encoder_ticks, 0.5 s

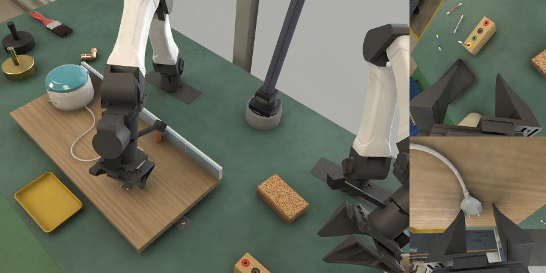R joints 30 20 96 43 95 13, 412 -104 14, 34 10 -93, -26 96 1, 54. L joints -37 -26 141 43 55 80, 312 323 76, 59 -27 -76, -79 -41 -46, 75. Camera 698 335 734, -52 -41 -75, -62 78 0
2384,2278,3142,2539,3125,2201,54,1630,1749,3653,2537,2677,2960,75

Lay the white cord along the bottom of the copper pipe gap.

2384,2275,3148,2527,3131,2199,24,1630,1749,3653,2537,2677,2960,75
